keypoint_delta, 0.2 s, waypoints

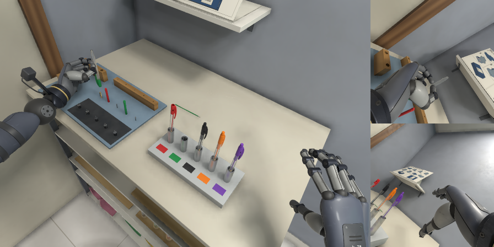R 257 372 215, -7 42 90, -3 -91 42, 96, tips 15 -12 123, 21 106 124, 4 106 125, -13 107 122, -28 104 102. L -255 407 627, 83 -13 55, 55 -4 -84, 0, tips 18 -35 106, 19 -54 108, 7 -45 64, -10 -42 57, -22 -41 52. Base. Camera 553, 6 72 69, 100 -8 0

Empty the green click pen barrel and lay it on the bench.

R500498502500502496500504499t500500500i500500500m500500500r500500500l500500500 L499521499500498501500498501t499497498i501503498m500500500r500500500l501500500 B500500500
